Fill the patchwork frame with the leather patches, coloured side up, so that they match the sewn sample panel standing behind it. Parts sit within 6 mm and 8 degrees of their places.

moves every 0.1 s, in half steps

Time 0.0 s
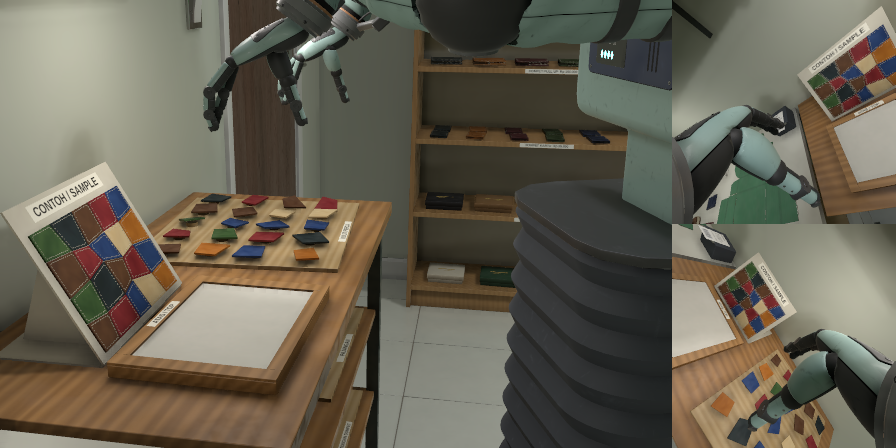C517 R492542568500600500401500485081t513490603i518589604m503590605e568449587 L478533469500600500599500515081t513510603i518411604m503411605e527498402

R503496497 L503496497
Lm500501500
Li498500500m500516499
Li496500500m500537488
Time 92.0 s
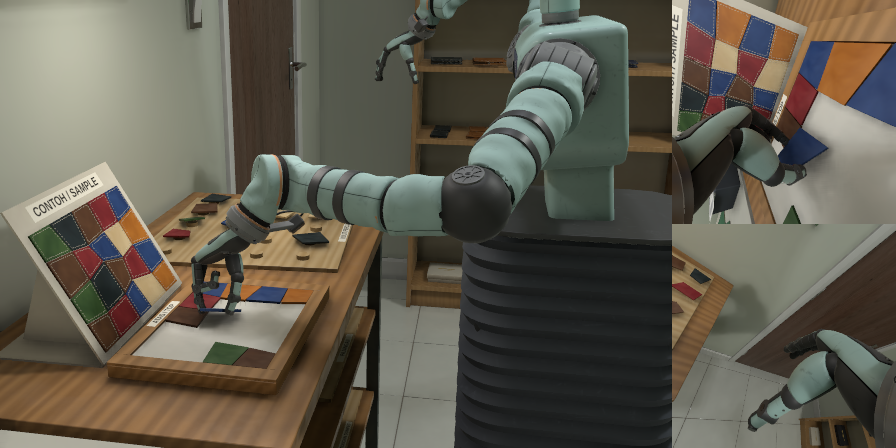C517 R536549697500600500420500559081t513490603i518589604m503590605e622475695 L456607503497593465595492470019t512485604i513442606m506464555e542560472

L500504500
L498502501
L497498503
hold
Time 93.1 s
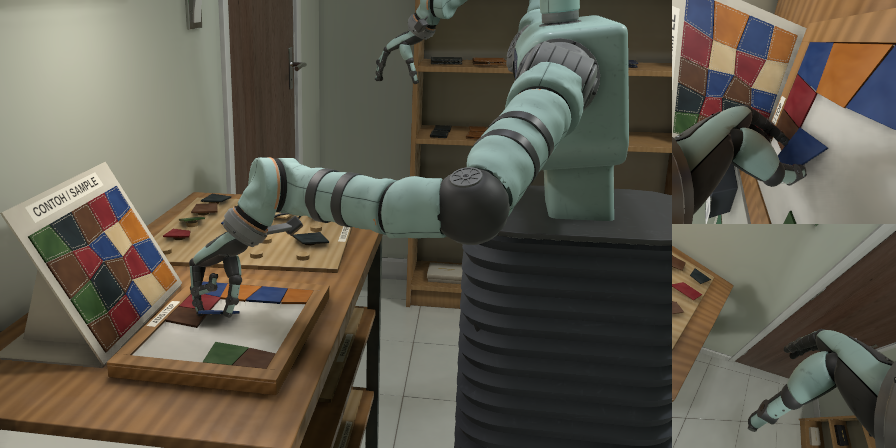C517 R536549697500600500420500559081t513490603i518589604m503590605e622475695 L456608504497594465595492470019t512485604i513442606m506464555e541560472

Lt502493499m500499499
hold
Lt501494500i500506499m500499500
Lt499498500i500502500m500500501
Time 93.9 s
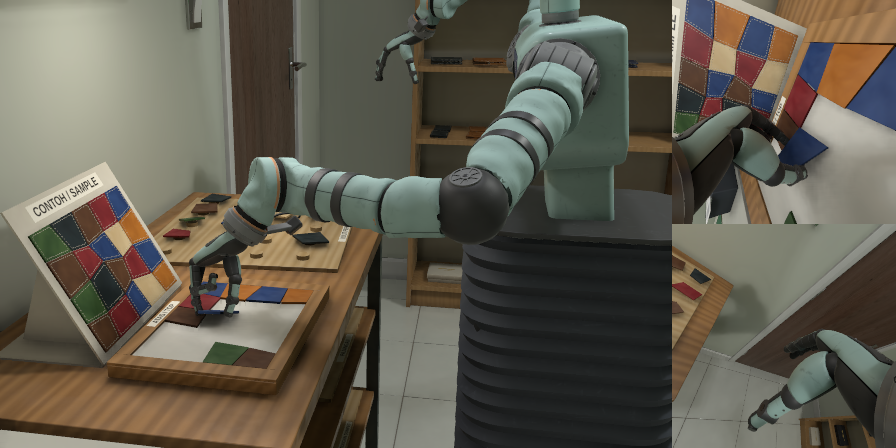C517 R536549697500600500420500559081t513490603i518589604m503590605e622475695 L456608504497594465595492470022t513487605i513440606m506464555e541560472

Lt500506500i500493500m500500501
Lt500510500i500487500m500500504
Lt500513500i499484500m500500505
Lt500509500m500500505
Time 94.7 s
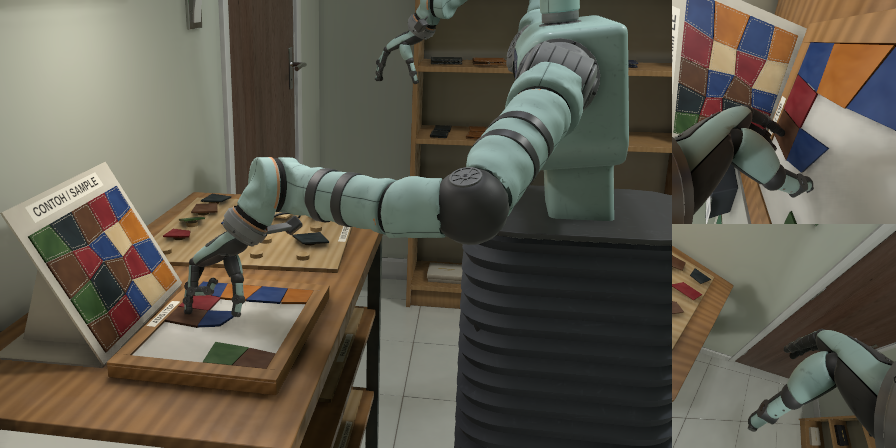C517 R536549697500600500420500559081t513490603i518589604m503590605e622475695 L456608504497594465595492470043t512499604i513423605m506464562e541560472

L503494500
L502484506
L500472516
L498466544506502501500
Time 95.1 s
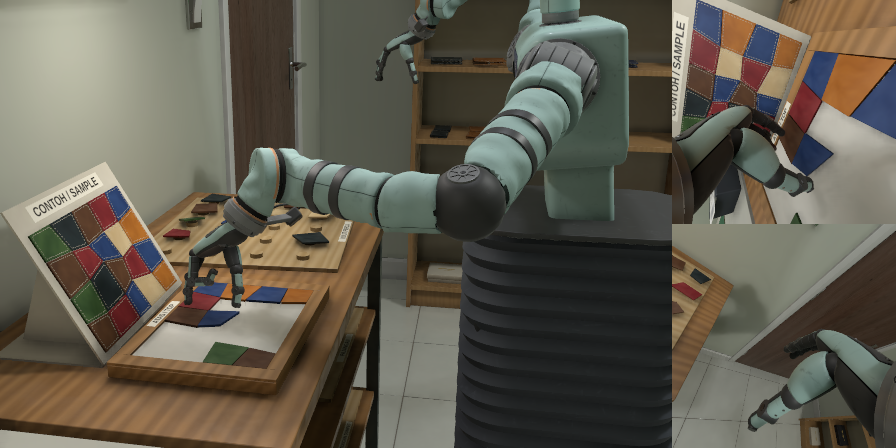C517 R536549696500600500420500559081t513490603i518589604m503590605e622475695 L455604507497594466595492470043t512499605i513423605m506464562e540559472

L495466575507504499500
L493472597509506498500
L493478610510506499500
L494482614510506499500
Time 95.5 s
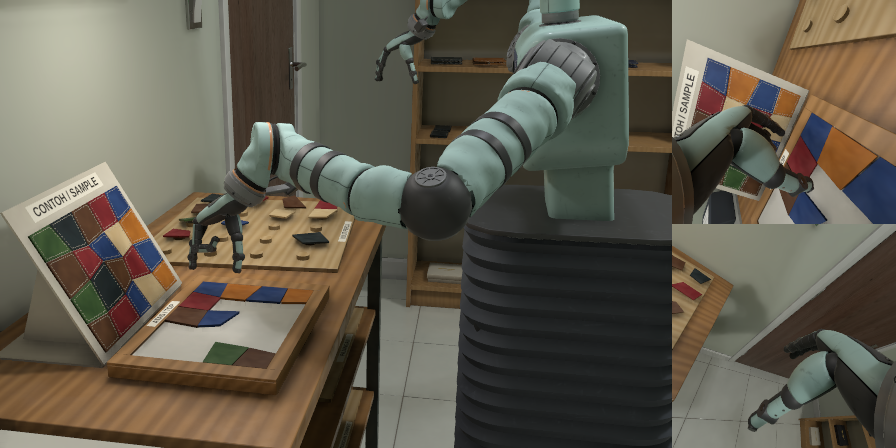C517 R536549697500600500420500559081t513490603i518589604m503590605e622475695 L454599529496596472593493465043t512499605i513423605m506464562e532562481

L494486614512508498500
L491490614512508498500
L491492614512506498500
L493494613513506500500
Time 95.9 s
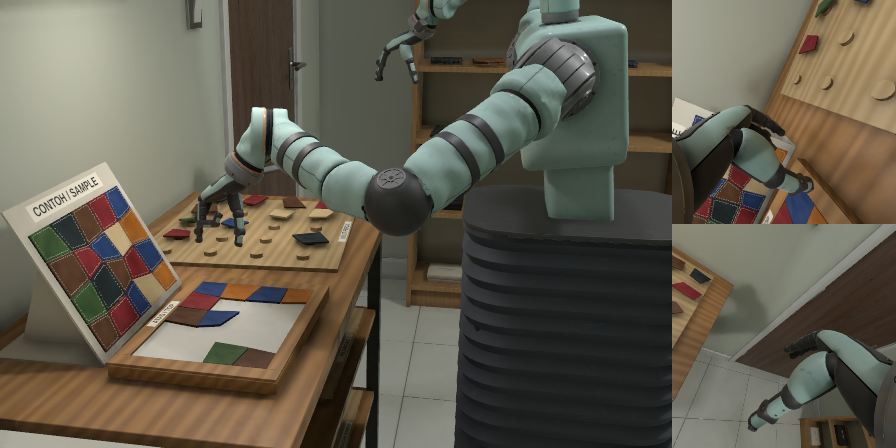C517 R536549697500600500420500559081t513490603i518589604m503590605e622475695 L451598555497598480591495460043t512499605i513423605m506464562e521566496

L493494613513506500500
L493496613512506498500
L493498616512508498500
L491500614510508499500
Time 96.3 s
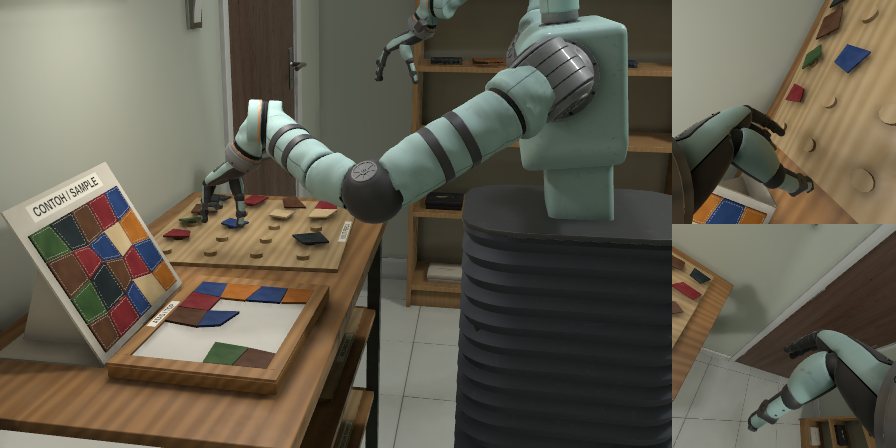C517 R536549697500600500420500559081t513490603i518589604m503590605e622475695 L449598582498599489589497455043t512499605i513423605m506464562e514567514

L493504613510506499500
L492508611512506498500
L493510607512506498500
L495514593510506499500
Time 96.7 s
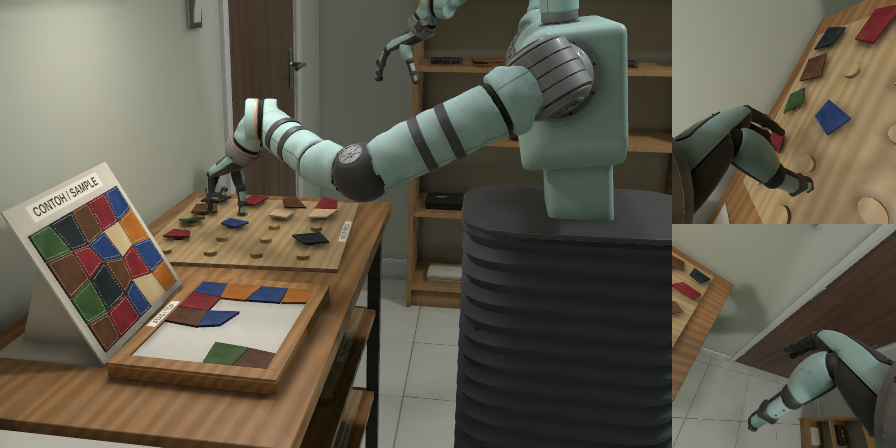C517 R536549697500600500420500559081t513490603i518589604m503590605e622475695 L447600607500600496587498451043t512499605i513423605m506464562e511565535

L495516572508504501500
L497516547506504501500
L498514525506502501500
L498508510
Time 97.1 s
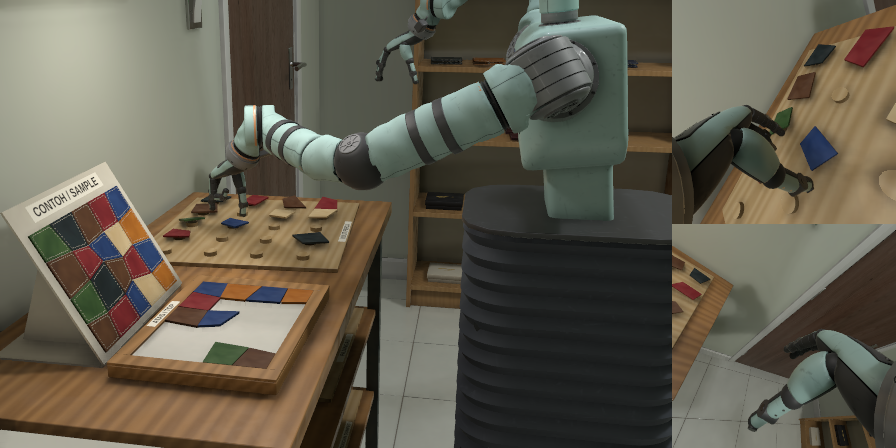C517 R536549697500600500420500559081t513490603i518589604m503590605e623475695 L446604617500600500586500449043t512499605i513423605m506464562e512563546

L500506500
hold
hold
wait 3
L502496496
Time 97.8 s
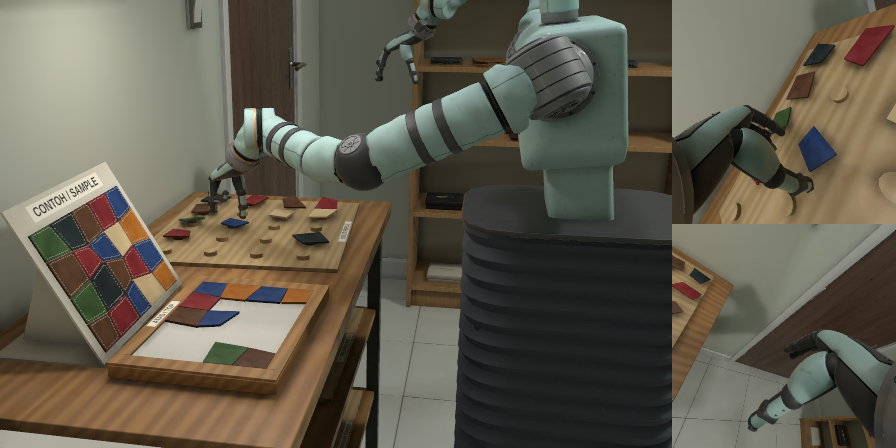C517 R536549697500600500420500559081t513490603i518589604m503590605e623475695 L446605617500600500586500449043t512499605i513423605m506464562e512564546

hold
L502496496
hold
hold
L507512505t500499500i500504500
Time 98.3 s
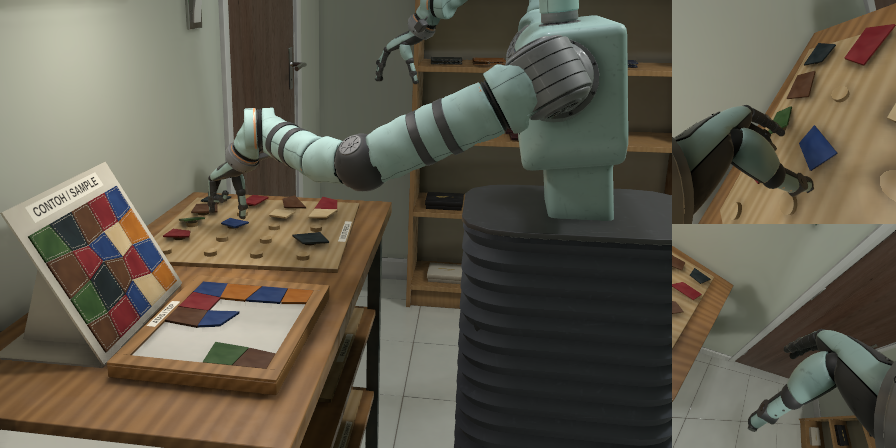C517 R536549697500600500420500559081t513490603i518589604m503590605e622475695 L446605617500600500586500449043t512499605i513423605m506464562e512564546

L512524514t500496500i500506500
L510524512i500506500
L506520508i500506500
L504512502500502500500t500497500i500506500
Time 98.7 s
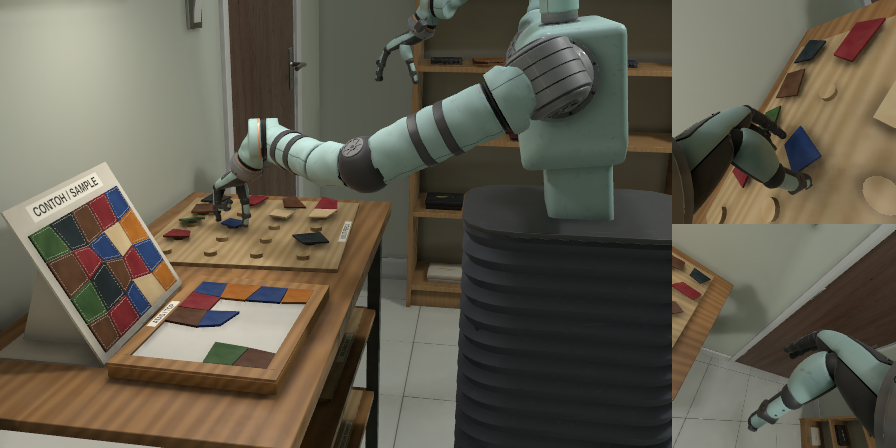C517 R536549697500600500420500559081t513490603i518589604m503590605e622475695 L448611620500600500586500449036t512495605i513429605m506464562e513565549

L503504497t500497500i500506500
L503498497500500500500t500497500i500505500
L502496499t500497500i500505500
L502496499t500497500i500505500
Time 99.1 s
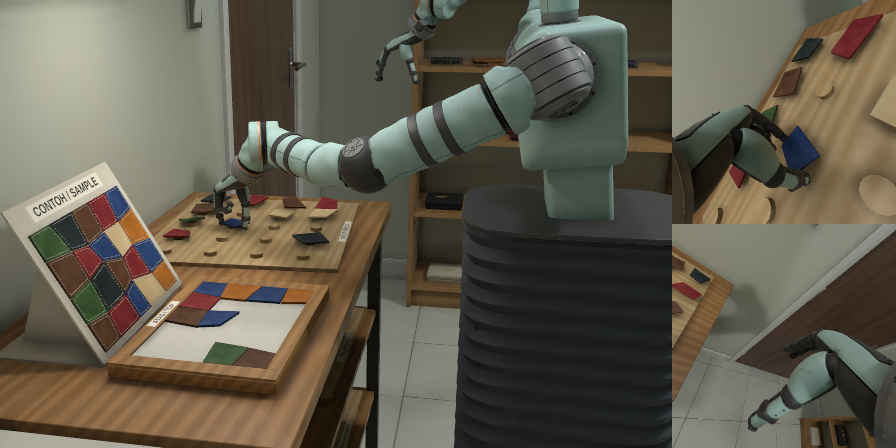C517 R536549697500600500420500559081t513490603i518589604m503590605e622475695 L448612620500600500586500448030t512492605i513436605m506464562e513566549

Lt500496500i500504500
Lt501500500i500501500
Lt501496500i501504500
L503494497t501493499i501506499m500500497
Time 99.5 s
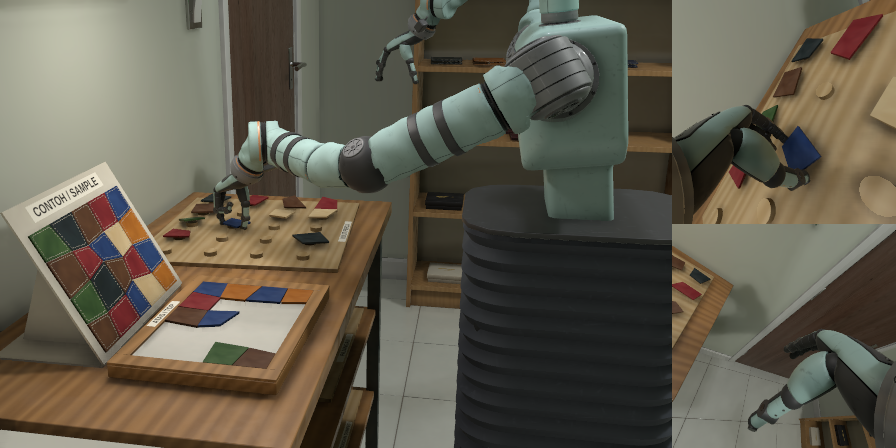C517 R536549697500600500420500559081t513490603i518589604m503590605e622475695 L448612620500600500586500448028t513491605i513437605m506464562e513566549

L502482496
L504468489500498500500t500492499i500507499
L510458463497496503500m500500497
L519456432494494502500
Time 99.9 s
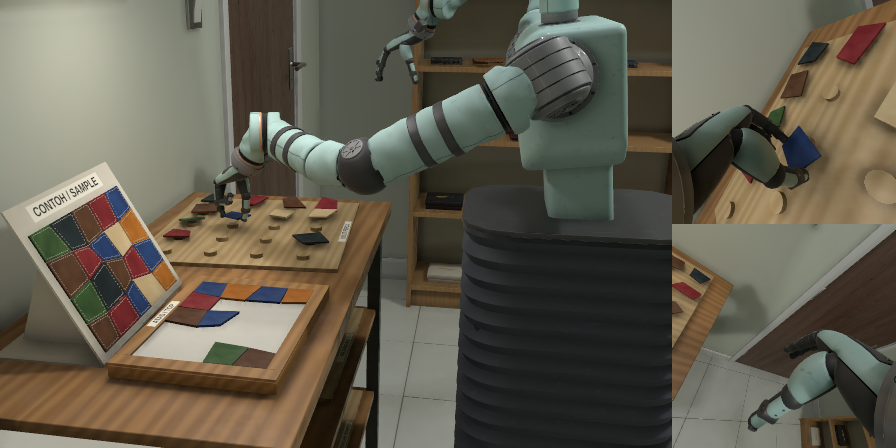C517 R536549697500600500420500559081t513490603i518589604m503590605e622475695 L448606616499600499586500449026t513490604i513438605m506464559e513566545

L525464406493490504500i501508499m500500497
L529472392491488505500e508520407
L531480388491488505500
L531486388490488503500i501507499m500499498
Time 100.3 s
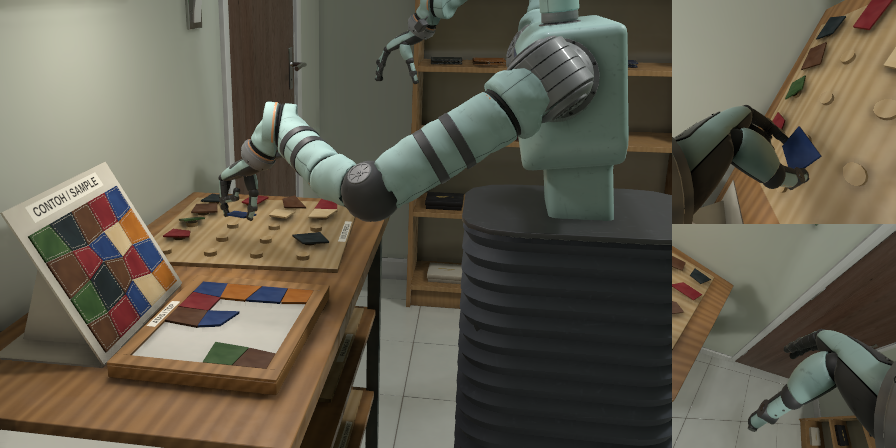C517 R536549697500600500420500559081t513490603i518589604m503590605e623475695 L454600594495600493590501457026t513490604i513439605m506464556e515571524

L530488386488486502500
L530490386490486503500
L530494386490488503500
L529496385488488502500
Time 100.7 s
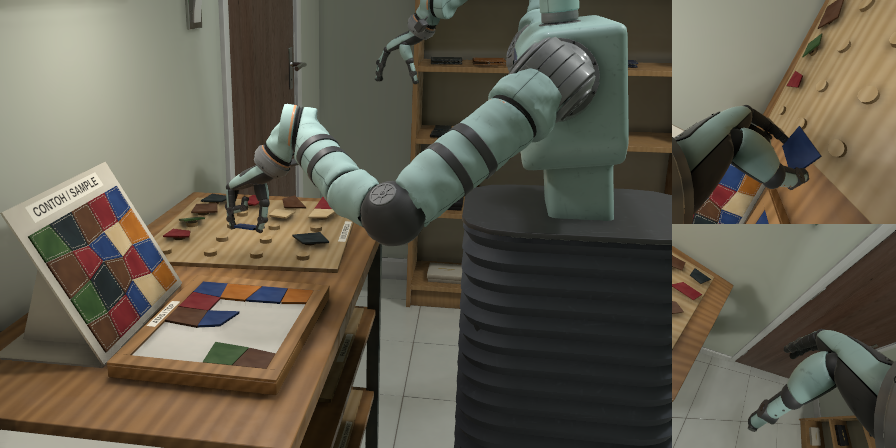C517 R536549697500600500420500559081t513490603i518589604m503590605e622475695 L461598569493599485594501466026t513490604i513439605m506463554e522573505

L529496385488486502500
L532498385488486502500
L531500388488488502500
L530502386488488502500
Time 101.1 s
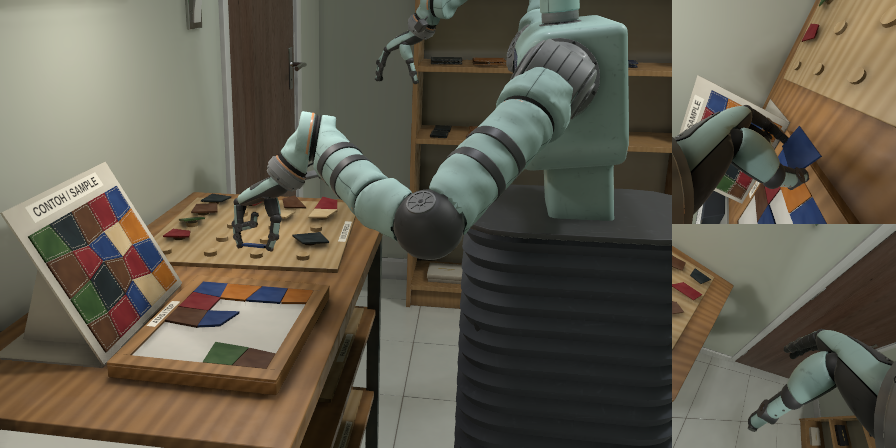C517 R536549697500600500420500559081t513490603i518589604m503590605e622475695 L467598544493597477597501475026t513490604i513439605m506463554e532571486

L530504386488486502500
L530506386488486502500e559462430
L528510388488488502500e560456434
L528514393488488502500
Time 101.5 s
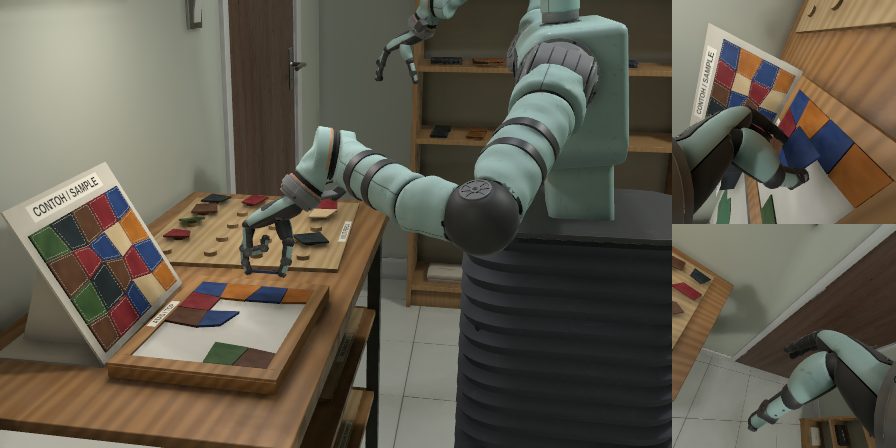C517 R536549697500600500420500559081t513490603i518589604m503590605e622475695 L473600518494595469599501484026t513490604i513439605m506463554e546563470

L525516406490490501500
L521518422492492499500
L515518446493492501500
L511516467
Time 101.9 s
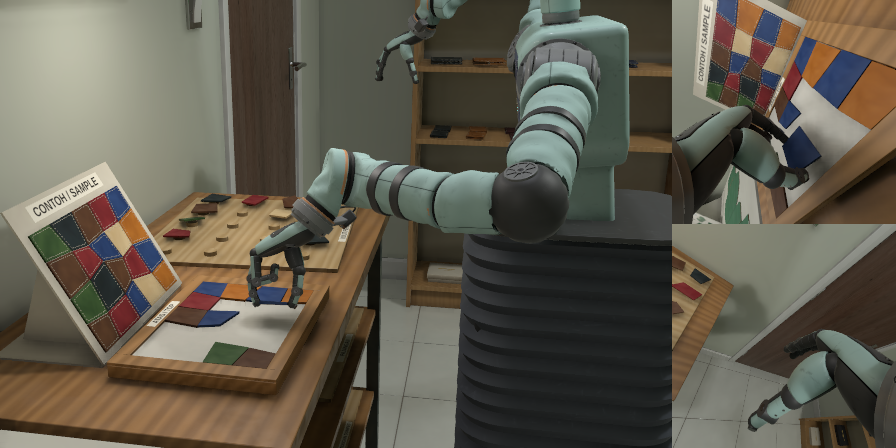C517 R536549696500600500420500559081t513490603i518589604m503590605e622475695 L478604501495593462600501491026t513490604i513439605m506463554e556557463

L507512484
L503506495
L502502499
hold
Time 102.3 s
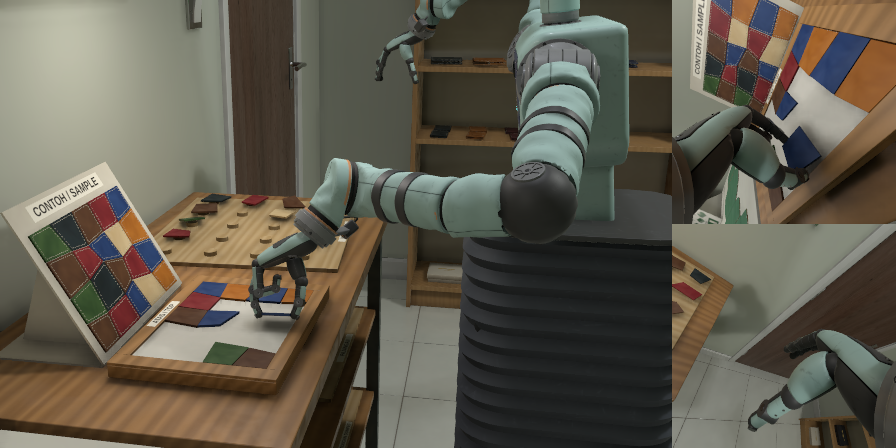C517 R536549697500600500420500559081t513490603i518589604m503590605e622475695 L479607498496592462600501491026t513490604i513439605m506463554e558557462

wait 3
L503498503
hold
L501496502
L501496502
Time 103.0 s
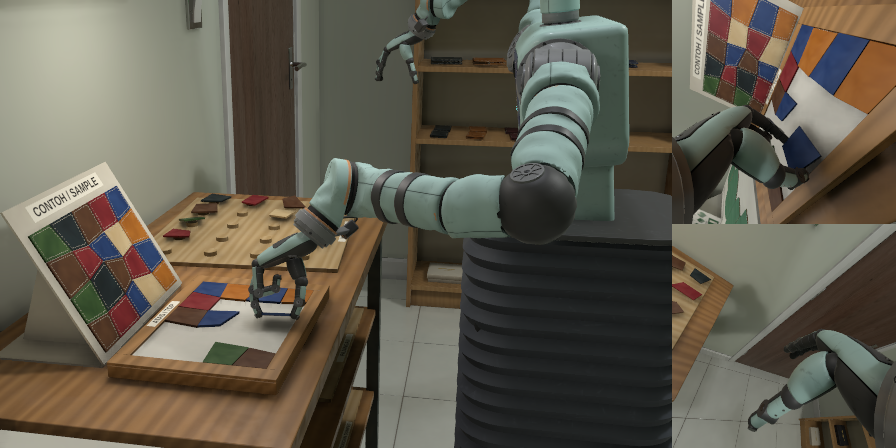C517 R536549697500600500420500559081t513490603i518589604m503590605e622475695 L478607499496592462600501491026t513490604i513439605m506463554e558557463

hold
hold
L500500497506502501500
L499504496510504499500
L500504497507502499500
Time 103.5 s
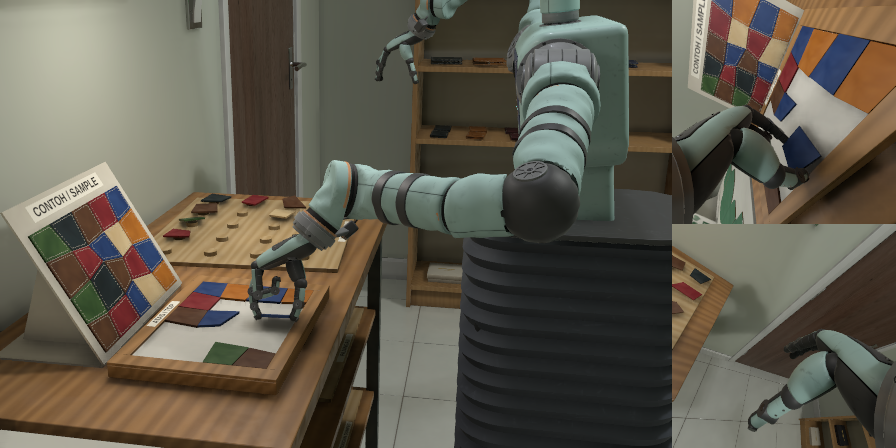C517 R536549697500600500420500559081t513490603i518589604m503590605e622475695 L478608498495594466599501490026t513490604i513439605m506463554e559556462

L502504499503500500500
L504502499
L507500499
hold
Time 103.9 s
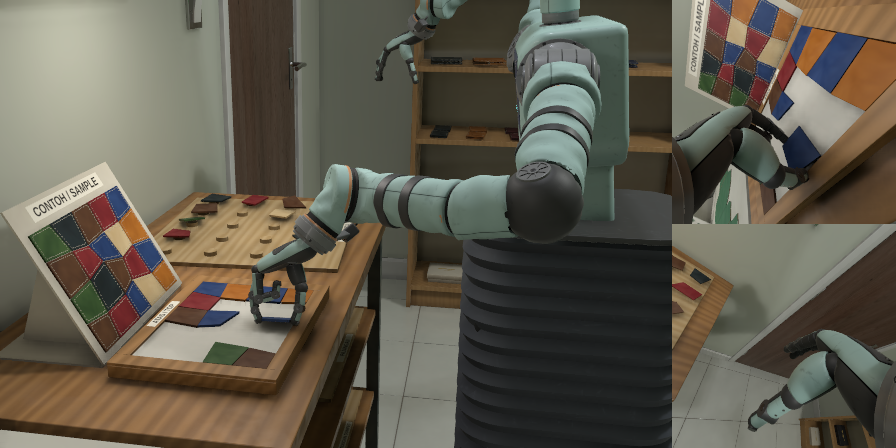C517 R536549697500600500420500559081t513490603i518589604m503590605e622475695 L479609498495594467599501490026t513490604i513439605m506463554e560556462

L503496500
hold
hold
Lt500497500i500504499
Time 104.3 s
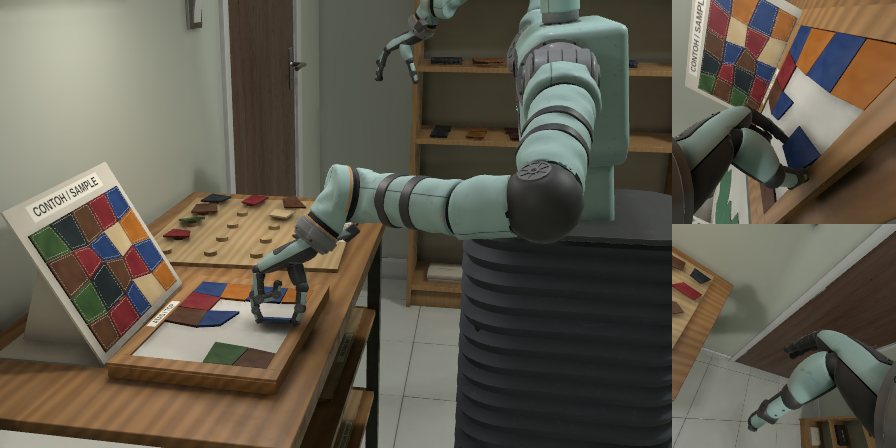C517 R536549697500600500420500559081t513490603i518589604m503590605e622475695 L479609498495594467599501490026t513490604i513439605m506463554e560556462

Lt501500500i500500501
Lt500501500i500499500
Lt500502500i500498500
Li500498499
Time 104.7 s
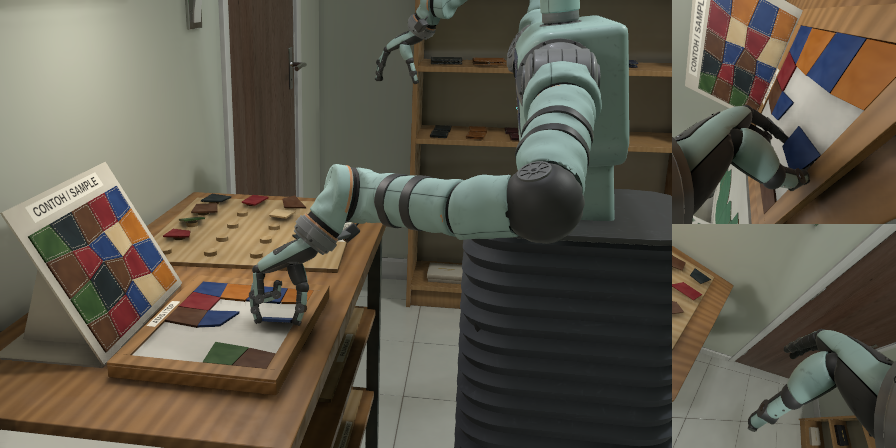C517 R536549697500600500420500559081t513490603i518589604m503590605e622475695 L479609498495594467599501490029t513492604i513436606m506463554e560556462

Lt500503500i500497500
Lt500508500i500489500m500501503
Lt500512500i500485500m500500505
Lt500512500i500485500
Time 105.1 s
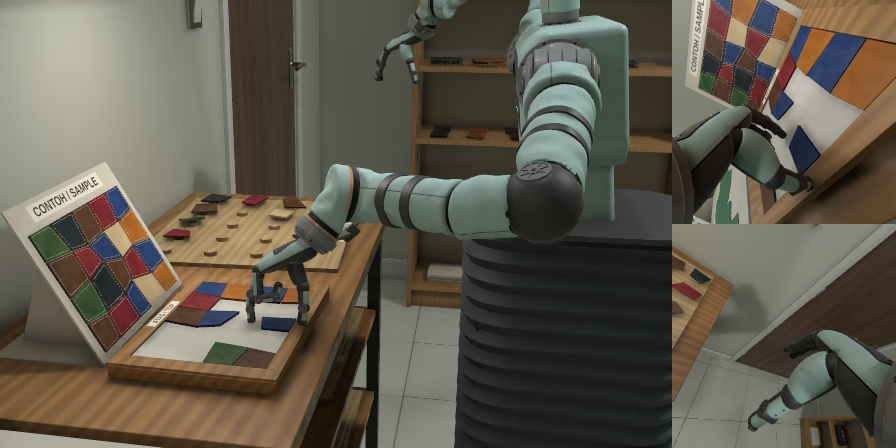C517 R536549697500600500420500559081t513490603i518589604m503590605e622475695 L479609498495594467599501490044t513500604i513424606m506463558e560556462

Lt500507500m500500505
Lt500501500
Lt500499500
L503490503m499500502
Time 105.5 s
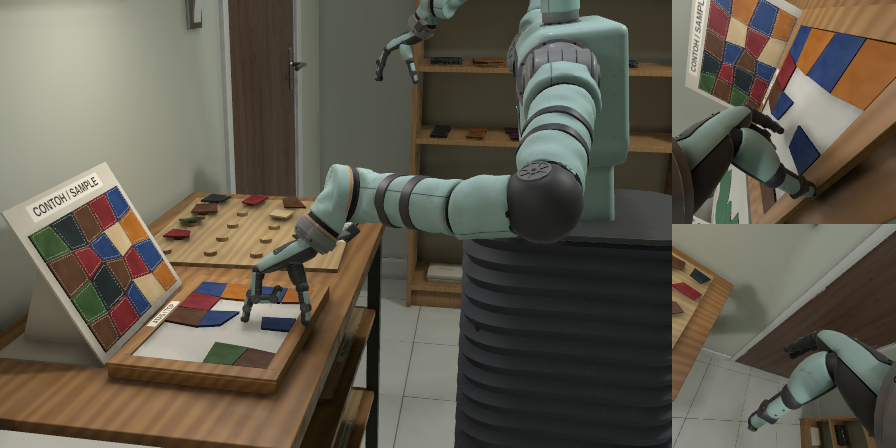C517 R536549697500600500420500559081t513490603i518589604m503590605e622475695 L479608498495594467599501490051t513504604i513418606m506463561e560556462

L502476506500502500500
L504466523503510500500
L507462555507522499500
L508464584509532498500
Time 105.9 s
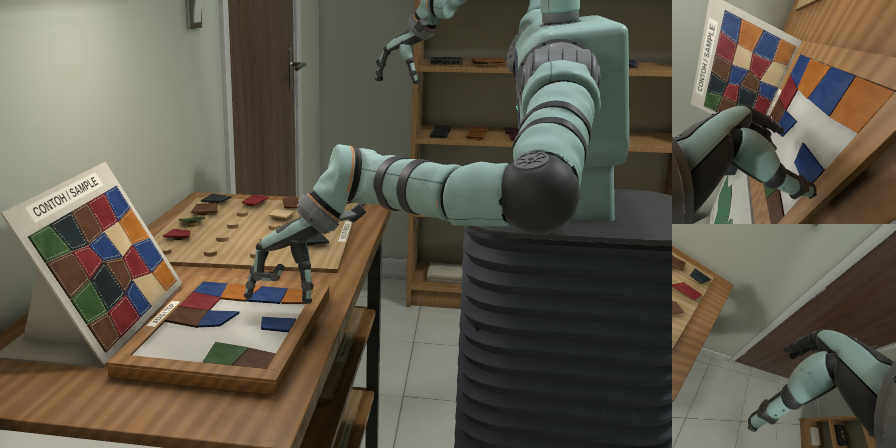C517 R536549696500600500420500559081t513490603i518589604m503590605e622475695 L479602507492595471598502478050t512504604i513418606m505463563e558553461

L508472603510538497500
L509480610510540494500
L508486613510542494500
L510490614510544494500
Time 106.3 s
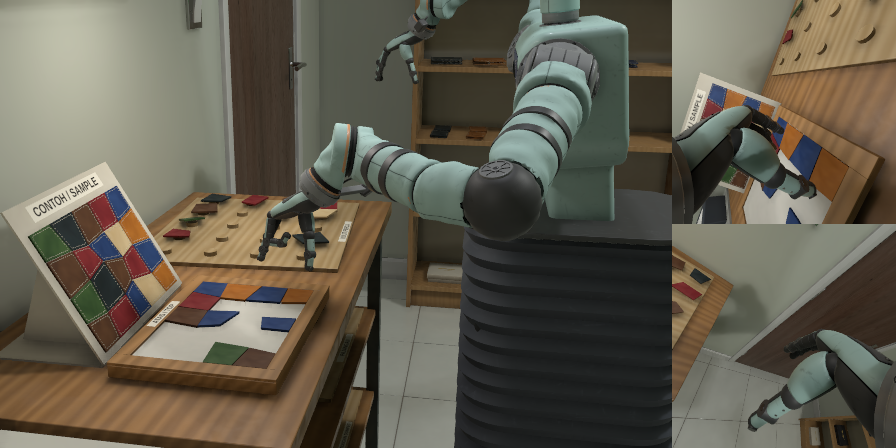C517 R536549697500600500420500559081t513490603i518589604m503590605e622475695 L481598532488597480586500449050t512504604i513418606m505463563e549557466

L510492614512544493500
L510494614512544493500
L510496614509544492500
L508500616508544491500
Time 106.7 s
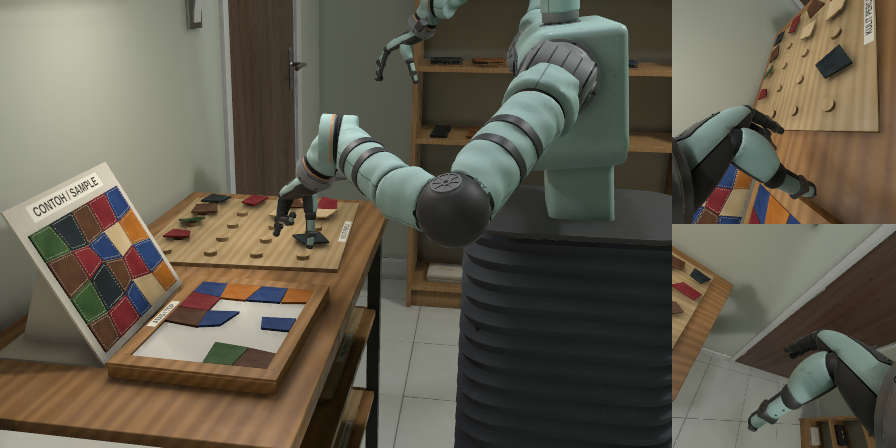C517 R536549697500600500420500559081t513490603i518589604m503590605e622475695 L482598557489599491565500424051t512504604i513418606m505463563e537563477

L507502614509544489500e445530575
L508504616508542488500e447528581
L508510616507542489500e448522588
L508514606505540491500e456520584
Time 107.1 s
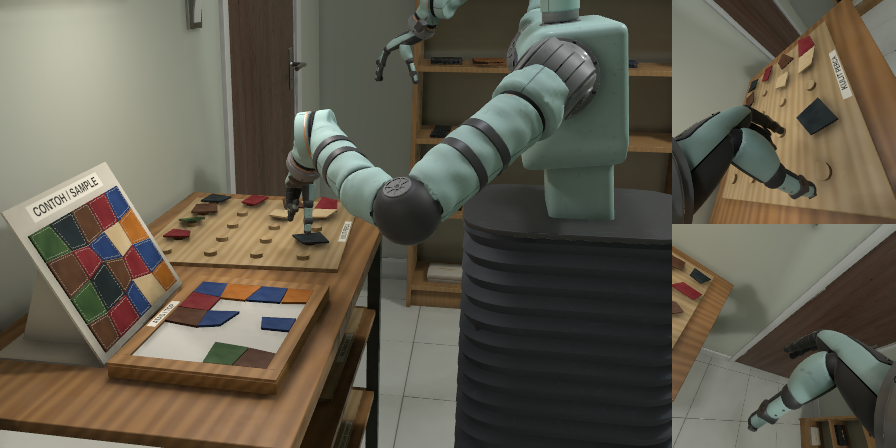C517 R536549697500600500420500559081t513490603i518589604m503590605e622475695 L484600583496600498537499407051t512504604i513418606m505463563e524569495

L507516586504534492500e468516574
L506516563503524495500
L504516539503514497500
L503514519502508499500
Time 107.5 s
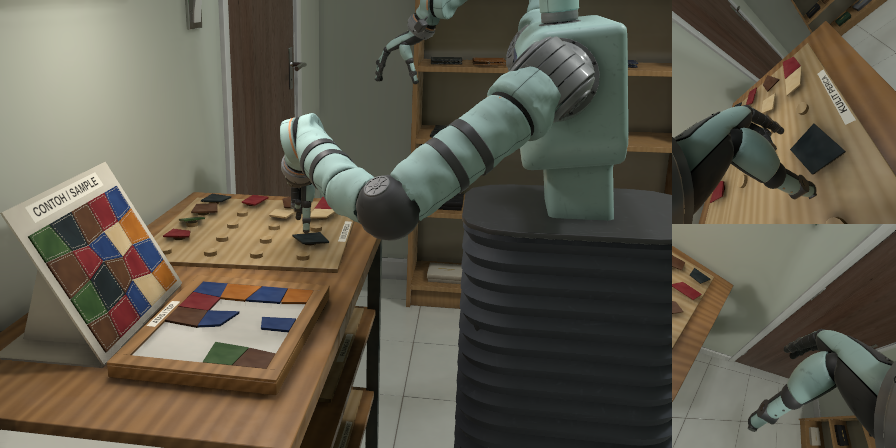C517 R536549697500600500420500559081t513490603i518589604m503590605e622475695 L484604596500600500521500402051t512504604i513418606m505463563e519571507

L502508506
hold
L503500497
hold
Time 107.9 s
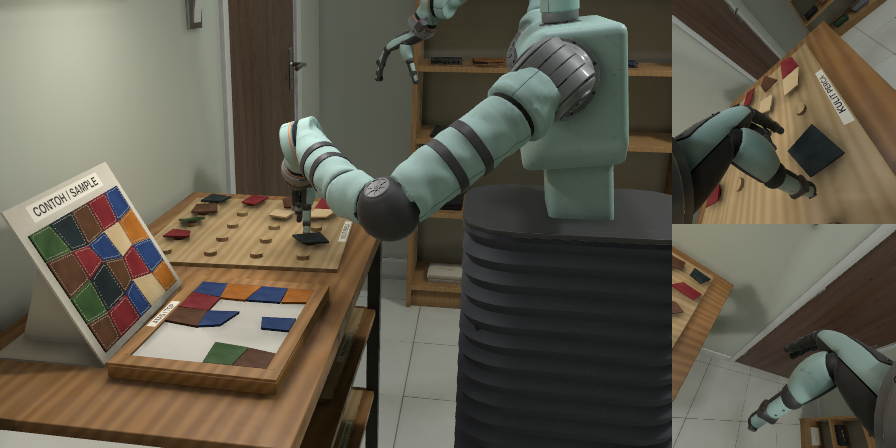C517 R536549697500600500420500559081t513490603i518589604m503590605e622475695 L485605596500600500520500402051t512504604i513418606m505463563e519572508

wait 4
L500496497
hold
hold
L502498499
hold
L504500499t500497500i500502500
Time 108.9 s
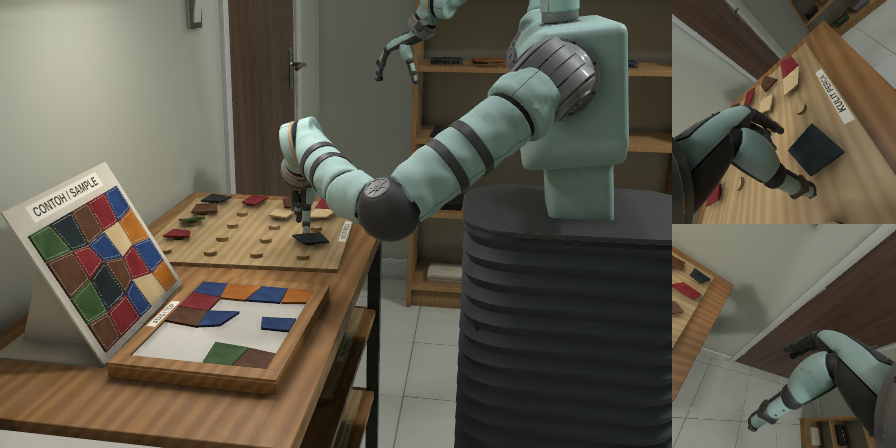C517 R536549697500600500420500559081t513490603i518589604m503590605e622475695 L484605596500600500521500402050t512504604i513418606m505463563e520572508

L510510499t500495500i500504500
L515522503t500495500
L515524503t500495500i500503500
L511520501t500495500i500503500
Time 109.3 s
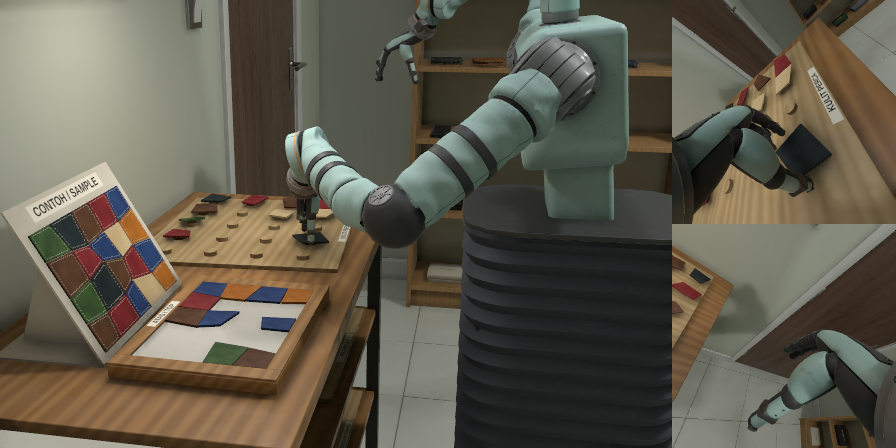C517 R536549697500600500420500559081t513490603i518589604m503590605e622475695 L487610597500600500521500402042t513498604i513422606m505463563e521575508

L507512499t500495500i500503500
L502504499t500496500i500503500
Lt500496500i500503500
Lt500497500i500503500
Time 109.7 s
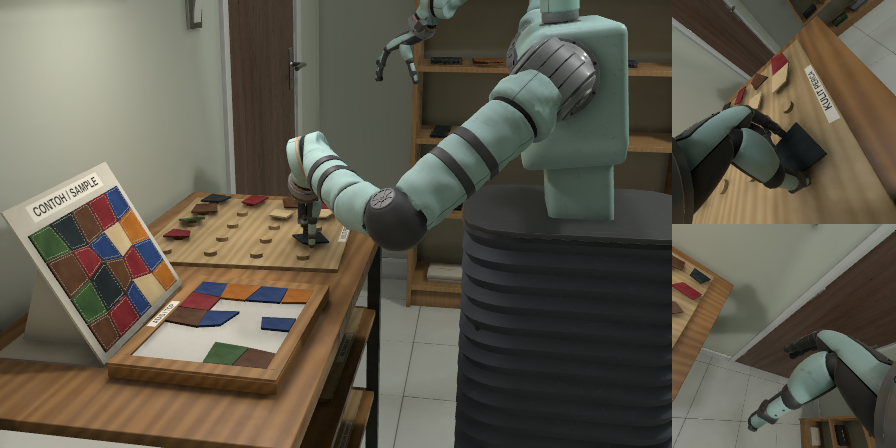C517 R536549697500600500420500559081t513490603i518589604m503590605e622475695 L487612597500600500521500402036t513493604i513426606m505463563e522576509

Lt500497500i500503500
Lt500497500i500503500
Lt500501500i500499500
Lt500496500i500504500m500500499
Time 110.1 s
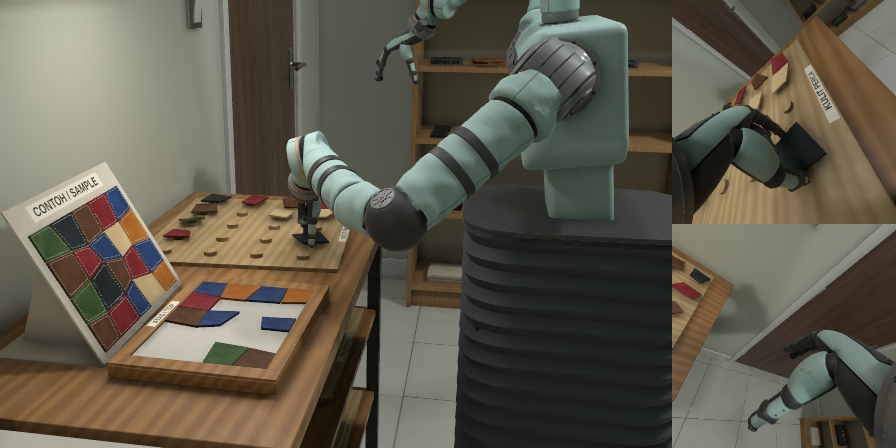C517 R536549697500600500420500559081t513490603i518589604m503590605e622475695 L487612597500600500521500402035t512492604i513427606m505463563e522576509

L502494499t500494500i500506500m501500497
L503482497
L501470492t500493500i500507500m500500497
L495460465500504503500m500500497
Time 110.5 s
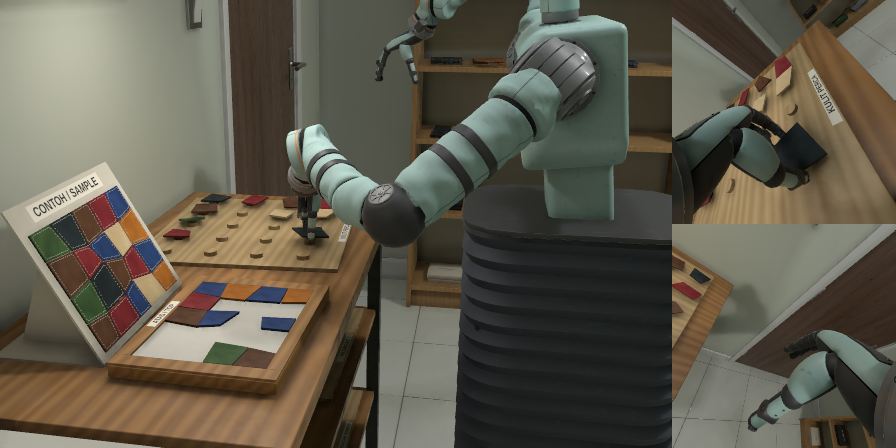C517 R536549697500600500420500559081t513490603i518589604m503590605e622475695 L487608595500600500520500402032t512491605i513428606m505463559e521574508

L490456435499508506500
L485462411499512506500m500500497
L481470396498514507500e523472431
L479478390498514507500
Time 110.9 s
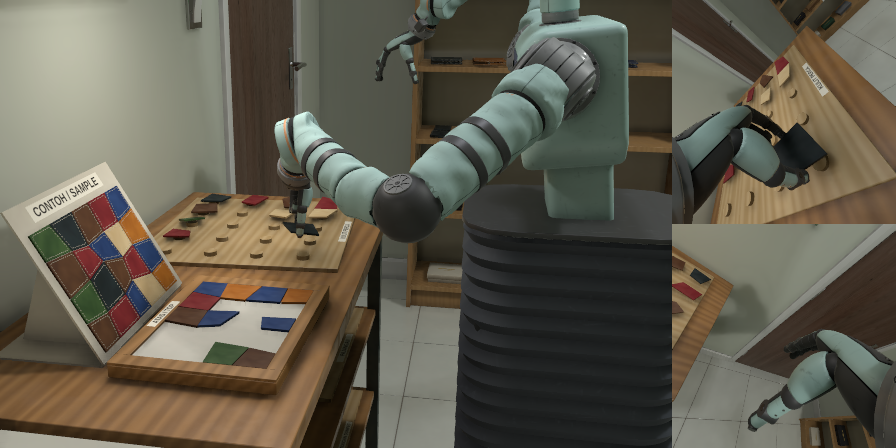C517 R536549697500600500420500559081t513490603i518589604m503590605e622475695 L483600575494600499511500401032t512491605i512429606m505463556e524567493

L479486390498514507500m500500498
L480490389496514508500
L480490389496514508500
L479492390499514508500
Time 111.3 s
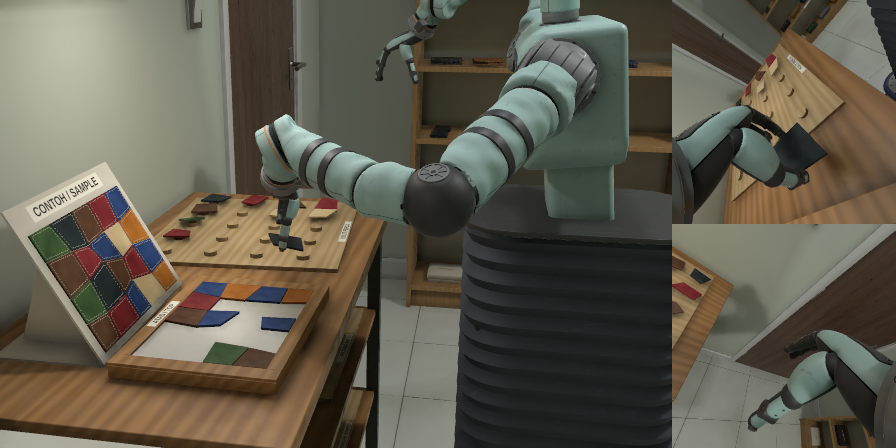C517 R536549697500600500420500559081t513490603i518589604m503590605e622475695 L478598550487599499500499400032t512491605i512429606m505463555e532561479

L479496390499514508500e536486462
L480500389499514508500e534490469
L480502389499514508500e528488474
L480502392496514508500e523488481
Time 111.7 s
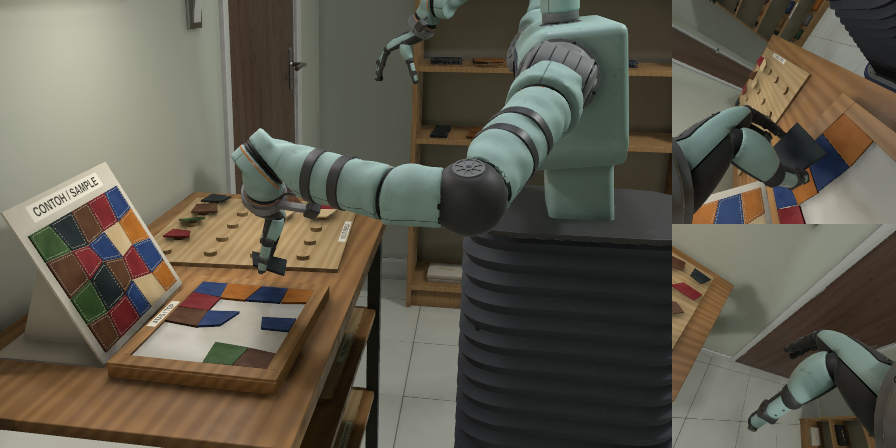C517 R536549696500600500420500559081t513490603i518589604m503590605e622475695 L473599525481598501489499401032t512491605i512429606m505463555e541558471

L480504392496514508500
L479510390499514508500
L481514393499512508500
L484518406498510507500
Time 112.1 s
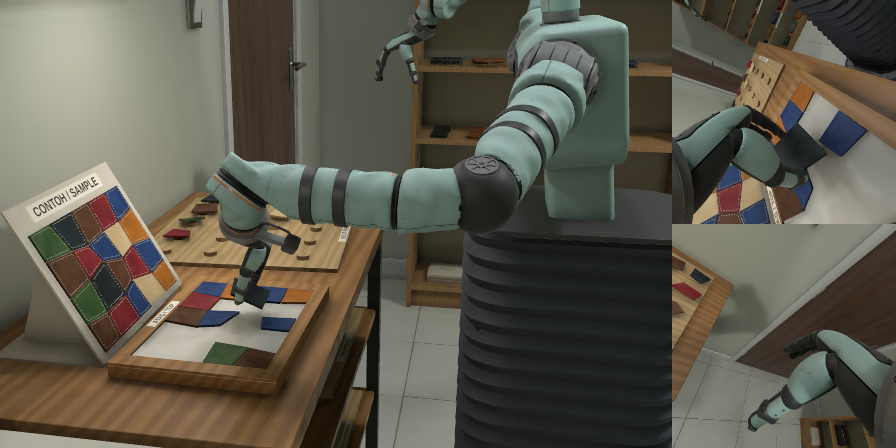C517 R536549696500600500420500559081t513490603i518589604m503590605e622475695 L468601501475597504479498402032t512491605i512429606m505463555e543556469

L487522425499510506500
L490522448498508504500
L496518470
L498512486498500501500
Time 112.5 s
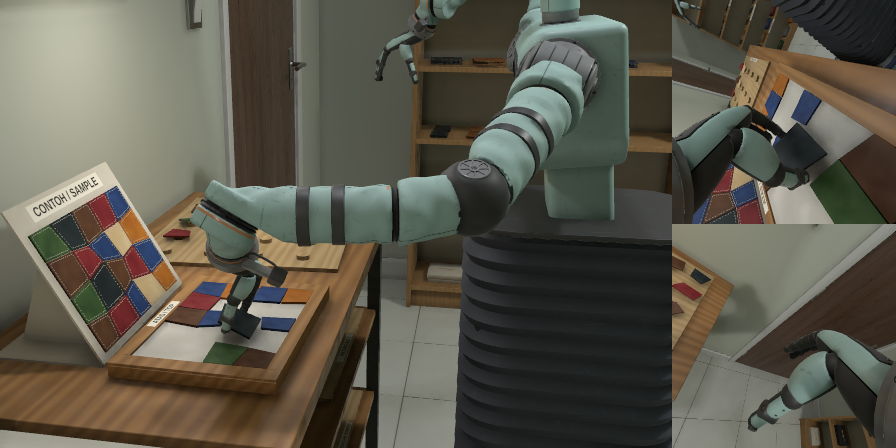C517 R536549696500600500420500559081t513490603i518589604m503590605e622475695 L466606491472596505475498403032t512491605i512429606m505463555e541557471

L502508496
hold
L501498502
hold
hold
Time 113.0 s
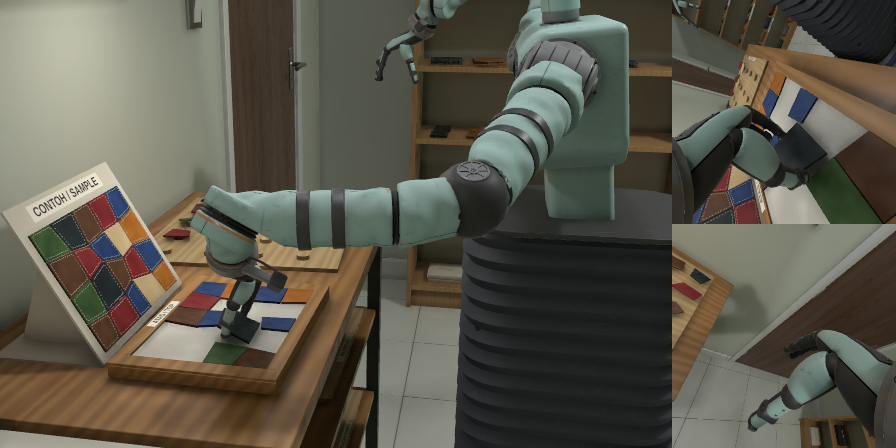C517 R536549696500600500420500559081t513490603i518589604m503590605e622475695 L466607491472596505475497403032t512491605i512429606m505463555e541558472

hold
hold
hold
L503496503
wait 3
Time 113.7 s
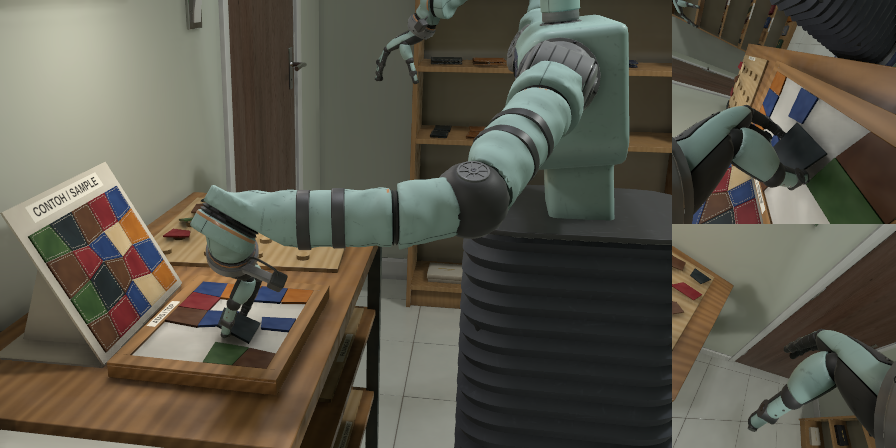C517 R536549696500600500420500559081t513490603i518589604m503590605e622475695 L466607491472596505475497403032t512491605i512429606m505463555e541558472

L499500498498500494500
L496502495495500488500
L497504497495500491500
L500504500
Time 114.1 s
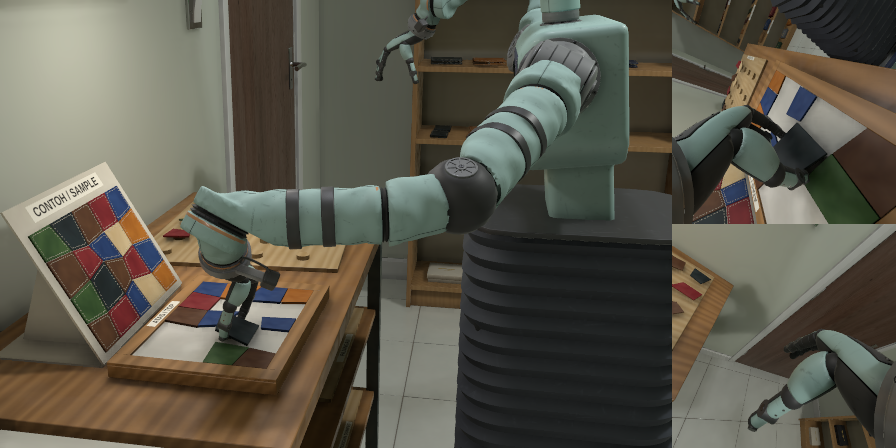C517 R536549696500600500420500559081t513490603i518589604m503590605e622475695 L465608490478597502475497403032t512491605i512429606m505463555e537557474

L503502497
L505498496
hold
L504496499
